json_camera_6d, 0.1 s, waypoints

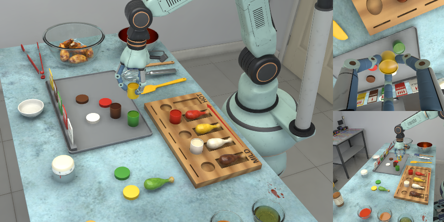R -109 -79 1315, -10 82 57, -45 47 -76, 34, tips 0 -25 146, 21 12 146, -23 13 146. Base. Camera 871, 7 -79 -61
{"arm": {"position": [-0.109, -0.079, 1.315], "rotation": [0.889, 0.331, -0.317, -0.447, 0.472, -0.760], "gripper": 0.034, "thumb": [0.000, -0.025, 0.146], "index": [0.021, 0.012, 0.146], "middle": [-0.023, 0.013, 0.146]}, "base": [0.000, 0.000, 0.000]}

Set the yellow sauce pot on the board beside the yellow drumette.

{"arm": {"position": [-0.039, -0.052, 1.287], "rotation": [0.944, 0.249, -0.218, -0.319, 0.513, -0.797], "gripper": 0.020, "thumb": [0.000, -0.016, 0.143], "index": [0.009, 0.005, 0.141], "middle": [-0.010, 0.006, 0.140]}, "base": [0.001, 0.000, 0.000]}
